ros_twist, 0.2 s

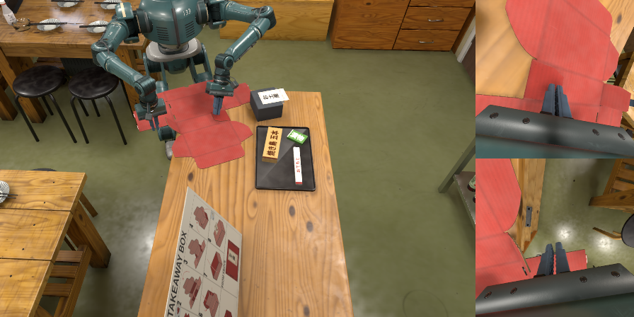R 609 -197 889, 0 -1 -100, 8 -100 1, 6. L 583 67 875, 44 -31 -84, 7 -92 38, 3. Base. Camera 1709 -183 1940, -61 19 -77, 30 96 0

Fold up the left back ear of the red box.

right_twist: {linear: {x: -0.004, y: 0.027, z: -0.059}, angular: {x: 0.09, y: -0.25, z: 0.00}}
right_gripper: {position: 0.010}
left_twist: {linear: {x: 0.000, y: 0.000, z: 0.000}, angular: {x: 0.00, y: 0.00, z: 0.00}}
left_gripper: {position: 0.007}
cmd_vel: {linear: {x: 0.000, y: 0.000}, angular: {z: 0.00}}
